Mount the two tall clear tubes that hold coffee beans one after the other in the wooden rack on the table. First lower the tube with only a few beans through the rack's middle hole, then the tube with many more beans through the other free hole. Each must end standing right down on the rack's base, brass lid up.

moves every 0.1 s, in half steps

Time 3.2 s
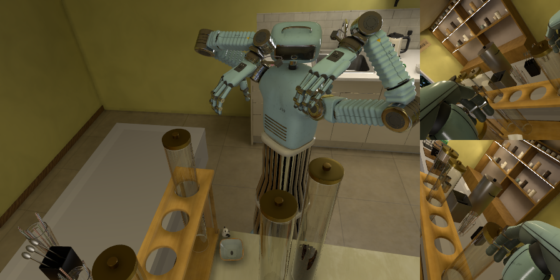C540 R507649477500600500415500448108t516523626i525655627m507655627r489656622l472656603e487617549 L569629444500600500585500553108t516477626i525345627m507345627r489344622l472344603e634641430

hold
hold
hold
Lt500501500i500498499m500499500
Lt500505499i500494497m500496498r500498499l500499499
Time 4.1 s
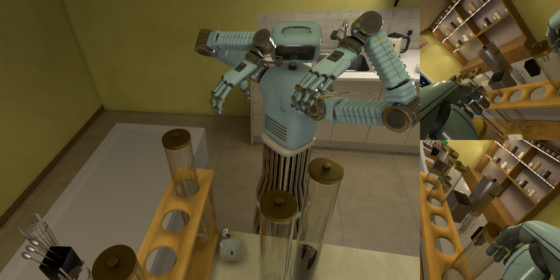C540 R507649477500600500415500448108t516523626i525655627m507655627r489656622l472656603e487617549 L569629444500600500585500553108t516490620i525331619m507331619r489331614l472338597e634641430

hold
hold
R497502509 L488500479507502504500
R496504518e498492525 L475504454514504509500
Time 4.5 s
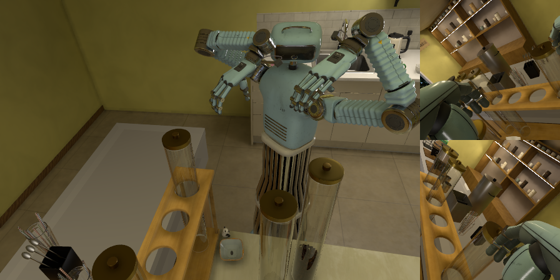C540 R507649478500600500415500448108t516523626i525655627m507655627r489656622l472656603e486617550 L567629441498600503586500552108t516490620i525330618m507330618r489329613l472333591e634642429

R494504519e497490533 L465506434519504513500
R493504521499498497500e497492535 L461508422524504516500
R492506525e497490541 L460510411528502518500
R491506527e502486545 L460512404530502518500
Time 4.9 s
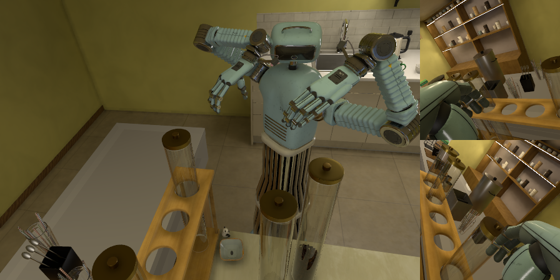C540 R505651483501600499415500447108t516523626i525655627m507655627r489656622l472656603e486615558 L558631424487596523587500549108t516490620i525330618m507329618r489329613l472333591e633651425

R492506529501498498500e505486548 L466512400530502516500
R492506531e504490550 L474512396532502517500
R491506533500498500500e498498544 L488514392533500515500
R490506530498498499500e492506537 L501516391532496511500
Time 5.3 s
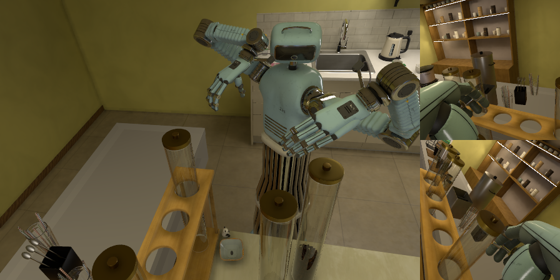C540 R503652490502600499416501445108t516523626i525655627m507655627r489656622l472656603e486613568 L553634402478585548588497547108t516490620i525330618m507329618r489329613l472333591e633654424

R491506527e492508531 L512524394532494511500
R494506525501500498500 L520538401532492513500e491500495
R494506523501498498500 L526554410531490515500
R493506521 L530566417530490516500
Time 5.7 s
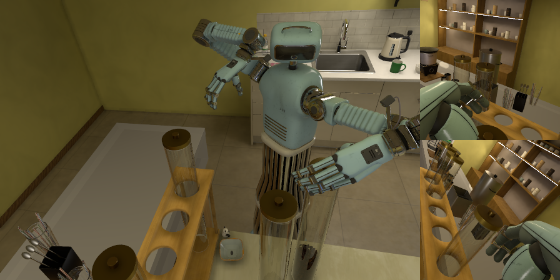C540 R502654495503600498417501444108t516523626i525655627m507655627r489656622l472656603e485615575 L557643381468568566586493550108t516490620i525330618m507329618r489329613l472333591e631654423

R494506519 L527578427528492518500
R496504518501500498500 L520586439527492520500
R496502518 L508592450527490520500e498570493
R495502515501498498500 L497596459527488520500
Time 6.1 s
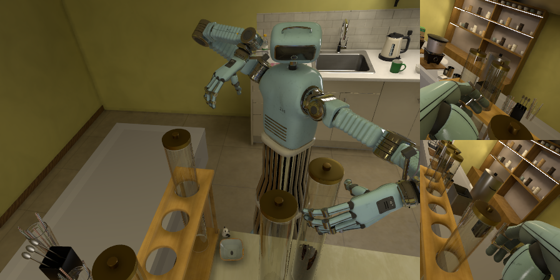C540 R501655498504600498417502444108t516523626i525655627m507655627r489656622l472656603e484617580 L560662369454546576584495554108t516490620i525330618m507329618r489329613l472333591e629667420

L486596468525488521500
R499500504500500500500 L475596475524488523500
L469596479524488523500
L466594482524488523500
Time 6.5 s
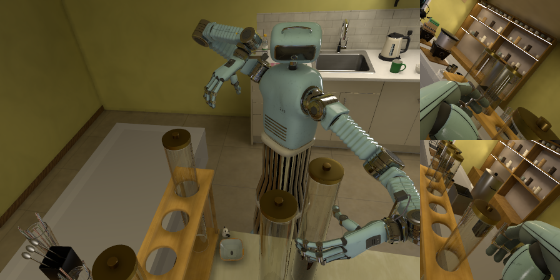C540 R501655499504600498417502444108t516523626i525655627m507655627r489656622l472656603e484618581 L553682363441522578580498560108t516490620i525330618m507329618r489329613l472333591e627687421

L465586486523490520500
L463576492520490517500
L466564495514492515500e479550512
L473550497511494512500e482536509
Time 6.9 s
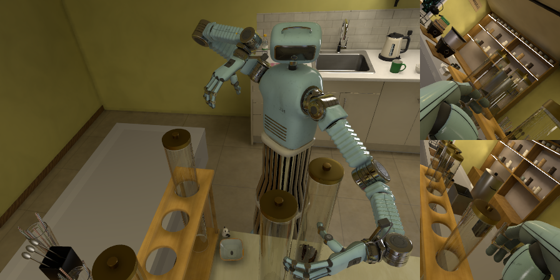C540 R501655499504600498417502444108t516523626i525655627m507655627r489656622l472656603e484618581 L545698361435503576576500565108t516490620i525330618m507329618r489329613l472333591e621701423

L486528497506496506500
L496508501
hold
hold
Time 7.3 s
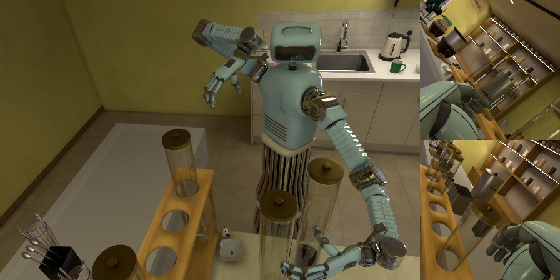C540 R501655499504600498417502444108t516523626i525655627m507655627r489656622l472656603e484617581 L544700361434500575575500566108t516490620i525330618m507329618r489329613l472333591e620704424

R499500502
hold
L493500508
L477500526
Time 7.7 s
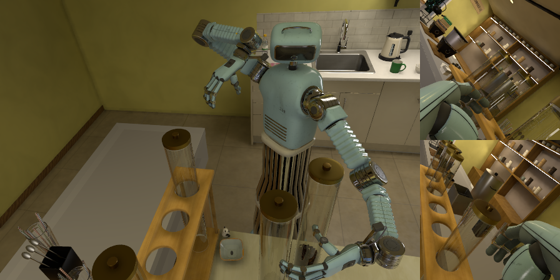C540 R501655499504600498417502444108t516523626i525655627m507655627r489656622l472656603e484618581 L543700362434501575575500566108t516490620i525330618m507329618r489329613l472333591e620705424

L463500542
L456498551
L458498551
L462500544
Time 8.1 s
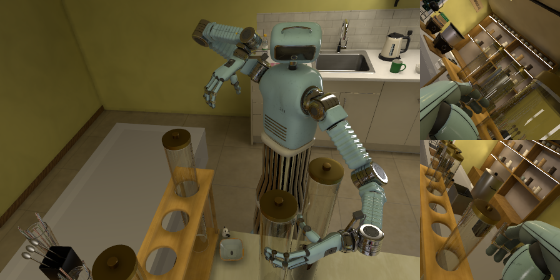C540 R501655499504600498417502444108t516523626i525655627m507655627r489656622l472656603e484618581 L533700373434501575575500566108t516490620i525330618m507329618r489329613l472333591e625711429

L470500534
L476502528e509506510
L485500518
hold
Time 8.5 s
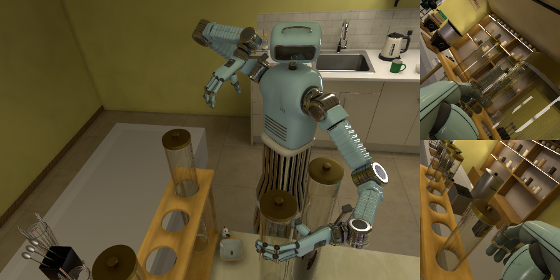C540 R501655499504600498417502444108t516523626i525655627m507655627r489656622l472656603e484617581 L529700378434500575575500566108t516490620i525330618m507329618r489329613l472333591e627713432

L499500502
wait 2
Lt500493505i500505504m500505504r500505504l500504505
hold
Lt500491505i500505504m500506504r500505503l500504505
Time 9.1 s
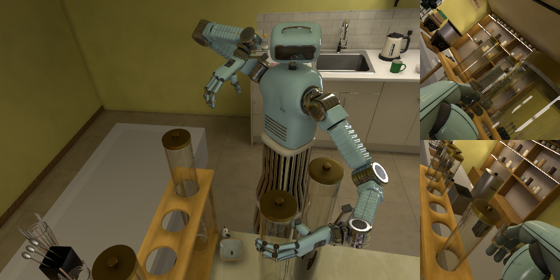C540 R501655499504600498417502444108t516523626i525655627m507655627r489656622l472656603e484617581 L529700378434500575575500566108t516484624i525334621m507334621r489334617l472336595e627713432

Lt500492502i500505503m500506503r500505503l500504505
Lt500495501i500505503m500506503r500505503l500504504
Lt500502499i500505503m500505503r500505503l500504504
Li500505503m500505503r500505503l500503503
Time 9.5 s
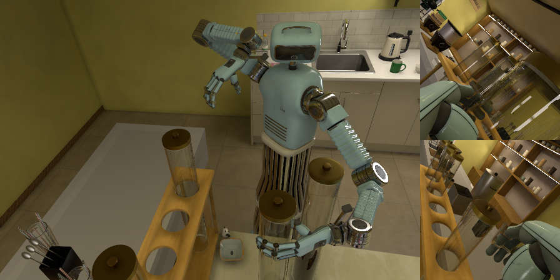C540 R501655499504600498417502444108t516523626i525655627m507655627r489656622l472656603e484617581 L529700378434500575575500566108t516481625i525341625m507341625r489340620l472343602e627713432

Lt500503499i500505503m500505503r500505503
Li500505501m500505501r500505502
Li500505501m500505501r500505501
Li500505500m500505500r500505500
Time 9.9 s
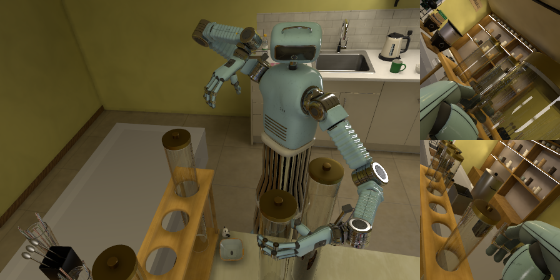C540 R501655499504600498417502444108t516523626i525655627m507655627r489656622l472656603e484617581 L529700378434500575575500566108t516483624i525347627m506347627r489346622l472344603e627713432

Li500505500m500505500r500505500
Li500505500m500505500r500505500
Li500505500m500505500r500505500
Li500505500m500505500r500505500
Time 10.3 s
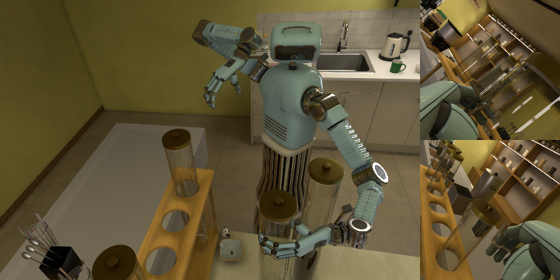C540 R501655499504600498417502444108t516523626i525655627m507655627r489656622l472656603e484617581 L529700378434500575575500566108t516483624i525354627m506354627r489353622l472344603e627713432

Li500505500m500505500r500505500
Li500505500m500505500r500505500
Li500501500m500501500r500506500
Lt500492503i500505502m500502501r500502500l500501501
Lt500483505i499511502m500505501r500503501
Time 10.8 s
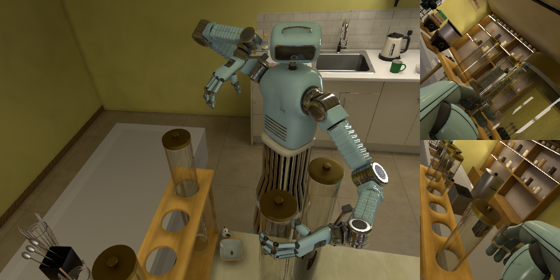C540 R501655499504600498417502444108t516523626i525655627m507655627r489656622l472656603e484617581 L529700378434500575575500566104t516479626i525359628m506358628r489358622l472344603e627713432

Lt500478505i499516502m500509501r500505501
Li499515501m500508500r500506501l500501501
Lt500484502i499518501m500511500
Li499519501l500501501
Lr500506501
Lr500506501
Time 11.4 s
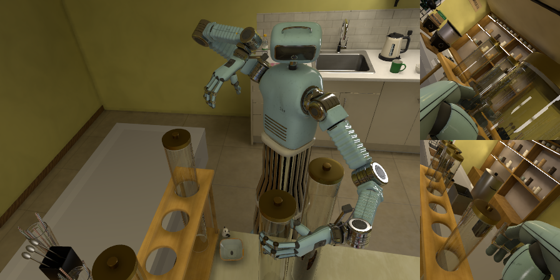C540 R501655499504600498417502444108t516523626i525655627m507655627r489656622l472656603e484617581 L529700378434500575575501566102t516476626i524358628m506357628r489357622l472345604e627713432

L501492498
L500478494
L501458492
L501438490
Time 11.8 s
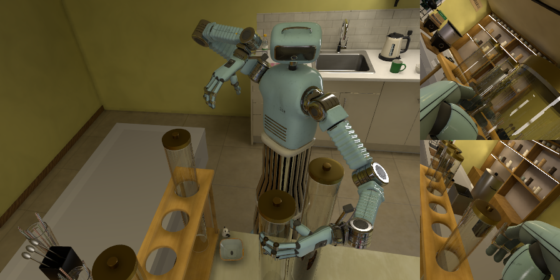C540 R500655499504600499417503444108t516523626i525655627m507655627r489656622l472656603e484617581 L529697376434500575575500566099t515473627i524357627m506357628r488356622l472345604e626711430

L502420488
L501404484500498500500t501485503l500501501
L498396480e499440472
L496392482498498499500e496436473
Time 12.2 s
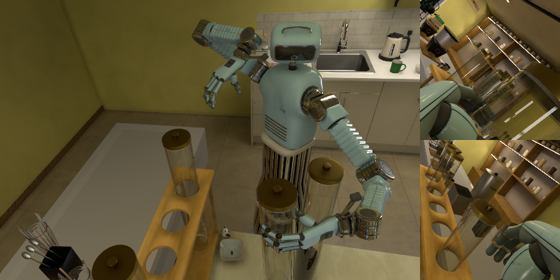C540 R501655499504600498417502444108t516523626i525655627m507655627r489656622l472656603e484617581 L529678372434500575575499566097t514471628i523358628m506358628r488357623l472346605e626700425

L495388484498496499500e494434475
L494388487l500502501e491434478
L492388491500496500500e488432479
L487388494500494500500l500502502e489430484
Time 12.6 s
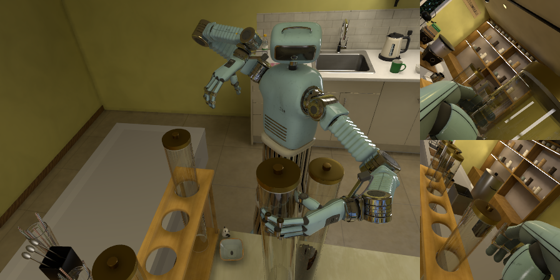C540 R501655499504600498417502444108t516523626i525655627m507655627r489656622l472656603e484617581 L527654368432500573573500568098t514473628i524358628m506358628r488357623l472348606e623686419

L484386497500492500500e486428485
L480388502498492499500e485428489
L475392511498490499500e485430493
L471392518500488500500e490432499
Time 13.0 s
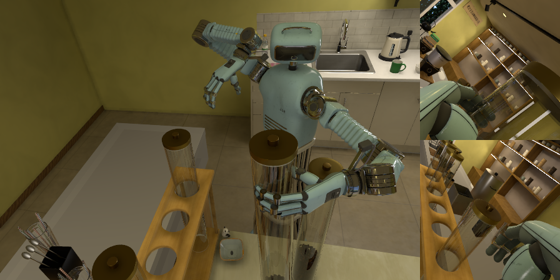C540 R501655499504600499417502444108t516523626i525655627m507655627r489656622l472656603e484617581 L522631368428501569569500572098t514473628i524358628m506358628r488357623l472348607e620671416

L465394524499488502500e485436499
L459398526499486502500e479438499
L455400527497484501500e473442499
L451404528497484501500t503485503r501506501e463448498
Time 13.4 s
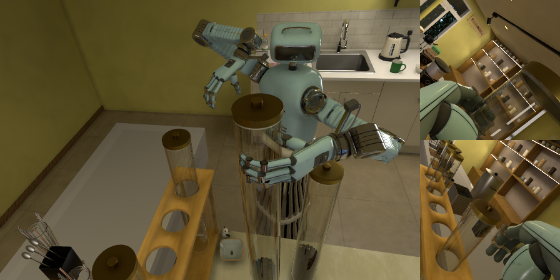C540 R501655499504600499417502444108t516523626i525655627m507655627r489656622l472656603e484617581 L513609372422500562562501578098t514473628i524358628m506358628r488358623l472348607e615657416

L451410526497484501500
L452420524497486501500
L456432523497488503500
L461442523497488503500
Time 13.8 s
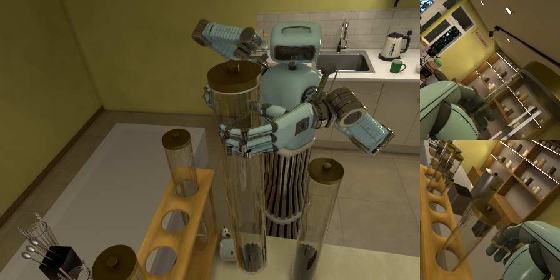C540 R500655499504600499417502444108t516523626i525655627m507655627r489656622l472656603e484617581 L503592376416500554554503584097t516473628i524359628m506360628r489359623l472349607e604648416

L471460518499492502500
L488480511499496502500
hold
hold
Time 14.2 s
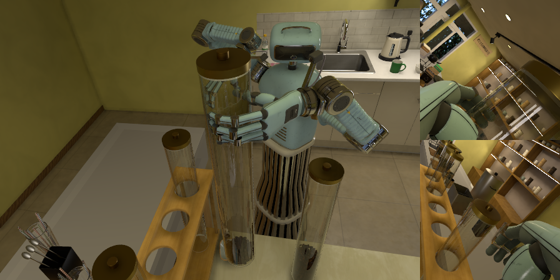C540 R500655499504600498417502444108t516523626i525655627m507655627r489656622l472656603e484617581 L499587378413499550550503586097t516473628i524359628m506360628r489359623l472349607e601646416

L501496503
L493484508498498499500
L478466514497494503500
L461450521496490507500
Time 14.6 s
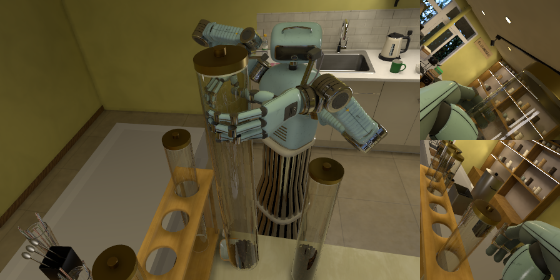C540 R501655499504600499417502444108t516523626i525655627m507655627r489656622l472656603e484617581 L497584378412498548548505588097t516473628i524359628m506360628r489359623l472349607e598645416

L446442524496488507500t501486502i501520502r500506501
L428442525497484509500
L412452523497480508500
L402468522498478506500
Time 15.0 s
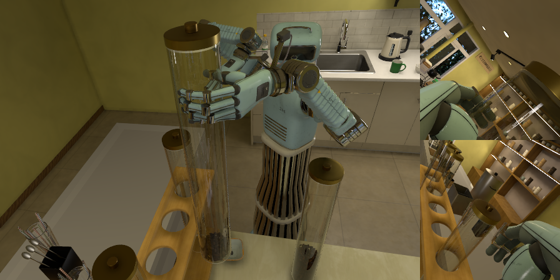C540 R500655499504600499417502444108t516523626i525655627m507655627r489656622l472656603e484617581 L482574381407495538537509592100t516476627i524359628m506360628r488359623l472349607e583638418

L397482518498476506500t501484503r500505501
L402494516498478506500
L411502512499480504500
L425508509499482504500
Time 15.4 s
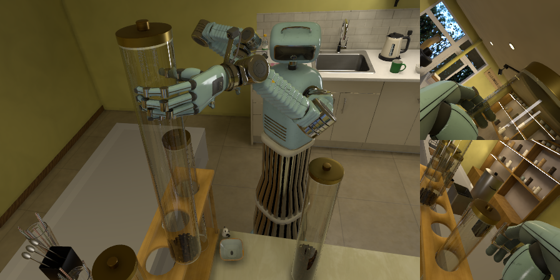C540 R500655499504600499417502444108t516523626i525655627m507655627r489656622l472656603e484617581 L460572383403492522521510597101t516477626i524359628m506359628r488359623l472349607e563634426

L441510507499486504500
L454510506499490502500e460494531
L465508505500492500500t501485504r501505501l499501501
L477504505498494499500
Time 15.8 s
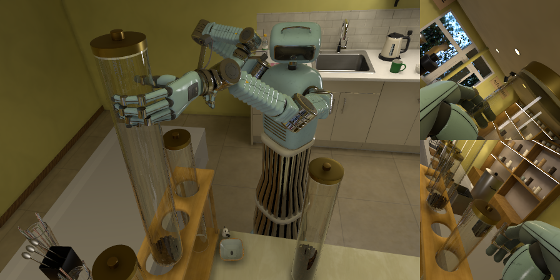C540 R500655499504600499417502444108t516523626i525655627m507655627r489656622l472656603e484617581 L448575383401490514513510599099t516476627i524359628m506360628r488359623l472349607e552633433

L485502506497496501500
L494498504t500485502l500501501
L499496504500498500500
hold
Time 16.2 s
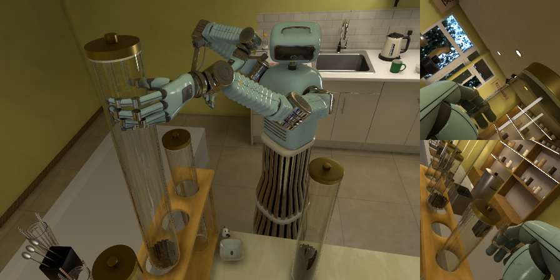C540 R500655499504600499417503444108t516523626i525655627m507655627r489656622l472656603e484617581 L445576383401490512511510599100t515477626i524360628m506360628r489359624l472349607e550633435

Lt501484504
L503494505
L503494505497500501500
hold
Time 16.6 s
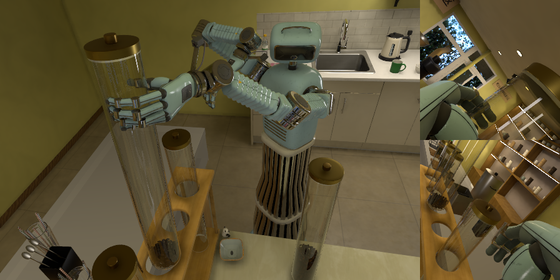C540 R500655499504600498417503444108t516523626i525655627m507655627r489656622l472656603e484617581 L445576383401490512511510599097t515475628i524361629m506361628r489360624l472349607e549633435

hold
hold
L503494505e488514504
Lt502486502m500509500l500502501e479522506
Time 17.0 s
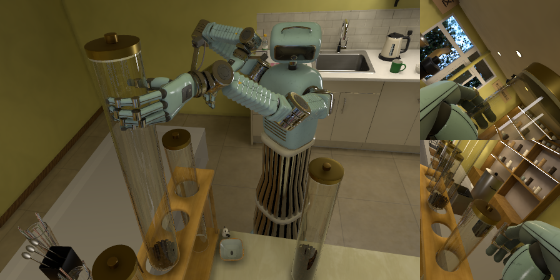C540 R500655499504600499417503444108t516523626i525655627m507655627r489656622l472656603e484617581 L445576383401490512511511599097t515475628i524361629m506361628r489360624l472349608e548634435

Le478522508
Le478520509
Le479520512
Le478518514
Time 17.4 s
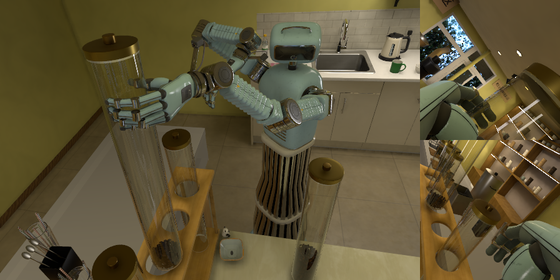C540 R500655499504600499417503444108t516523626i525655627m507655627r489656622l472656603e484617581 L445576383401490512511510599101t515478626i524360629m506360628r489359623l472351608e543639437

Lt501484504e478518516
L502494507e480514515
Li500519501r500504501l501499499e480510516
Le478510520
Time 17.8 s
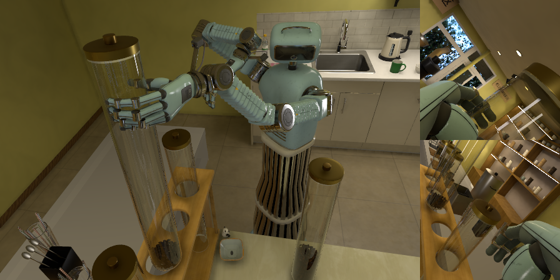C540 R500655499504600499417503444108t516523626i525655627m507655627r489656622l472656603e484617581 L445576383401490512511510599100t515477626i524360628m506360628r489359624l472351608e539642440

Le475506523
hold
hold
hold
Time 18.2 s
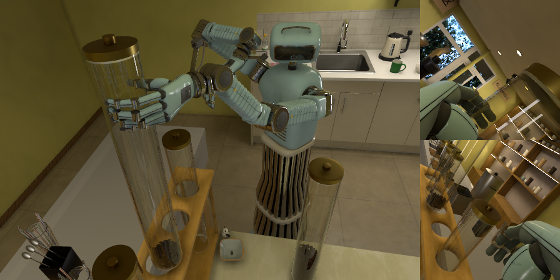C540 R500655499504600498417503444108t516523626i525655627m507655627r489656622l472656603e484617581 L445577383401490512511510599100t515477626i524360628m506360628r488359624l473350607e536643443

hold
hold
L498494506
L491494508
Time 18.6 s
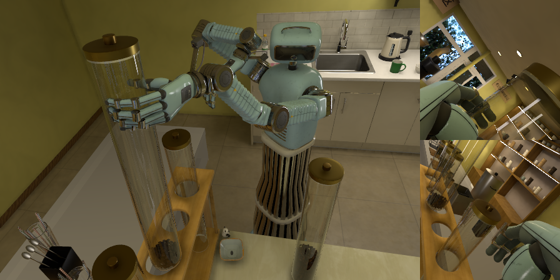C540 R500655499504600499417503444108t516523626i525655627m507655627r489656622l472656603e484617581 L445576383401490512511510599100t515477626i524360628m506360628r488359624l473350607e536643443

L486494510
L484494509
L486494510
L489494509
